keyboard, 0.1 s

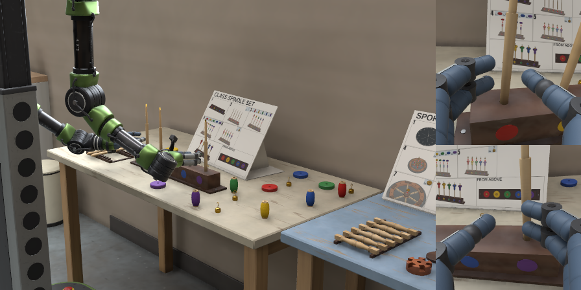R -91 614 2111, 63 12 76, 77 2 -64, 25, tips 0 -22 145, 12 21 147, -12 21 146. L -313 623 2384, 88 -1 48, 48 1 -88, 26, tips 0 22 146, 12 -21 147, -12 -21 147. Base. Camera 740, 0 26 96, 100 0 0

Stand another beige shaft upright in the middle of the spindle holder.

R> a6 r3 w9 k3 q1 j3 x2 thumb 0 2 0 index 0 -2 -1 middle 0 -1 0 L> x1
